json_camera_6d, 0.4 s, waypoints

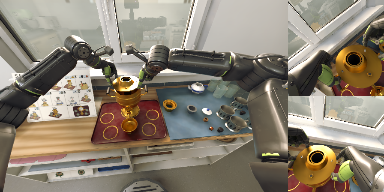R -25 -71 524, -40 64 66, 18 -65 74, 30, tips 9 16 124, 13 79 125, 6 43 71, -10 40 64, -21 39 58. L -163 -86 541, 18 77 62, -16 64 -75, 30, tips 10 -16 124, 13 -79 125, 6 -43 71, -9 -40 63, -21 -39 57. Base. Head -6 42. Camera 545, 0 -74 -67
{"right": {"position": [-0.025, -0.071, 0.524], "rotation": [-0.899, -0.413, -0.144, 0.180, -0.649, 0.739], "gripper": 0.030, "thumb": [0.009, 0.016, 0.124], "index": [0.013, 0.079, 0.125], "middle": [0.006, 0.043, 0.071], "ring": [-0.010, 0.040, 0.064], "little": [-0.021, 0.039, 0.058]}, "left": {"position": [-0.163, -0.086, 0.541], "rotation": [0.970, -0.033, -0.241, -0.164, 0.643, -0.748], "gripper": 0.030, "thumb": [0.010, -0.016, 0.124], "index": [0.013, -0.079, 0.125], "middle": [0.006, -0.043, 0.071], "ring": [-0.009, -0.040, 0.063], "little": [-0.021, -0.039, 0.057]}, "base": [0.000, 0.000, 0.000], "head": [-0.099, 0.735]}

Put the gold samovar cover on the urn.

{"right": {"position": [-0.029, -0.058, 0.534], "rotation": [-0.898, -0.412, -0.156, 0.170, -0.651, 0.740], "gripper": 0.015, "thumb": [0.015, 0.019, 0.124], "index": [0.015, 0.074, 0.125], "middle": [0.006, 0.043, 0.071], "ring": [-0.010, 0.041, 0.063], "little": [-0.021, 0.039, 0.057]}, "left": {"position": [-0.156, -0.072, 0.550], "rotation": [0.967, -0.033, -0.254, -0.174, 0.644, -0.745], "gripper": 0.015, "thumb": [0.015, -0.019, 0.124], "index": [0.015, -0.076, 0.125], "middle": [0.006, -0.043, 0.071], "ring": [-0.010, -0.040, 0.064], "little": [-0.021, -0.039, 0.058]}, "base": [0.000, 0.000, 0.000], "head": [-0.099, 0.735]}
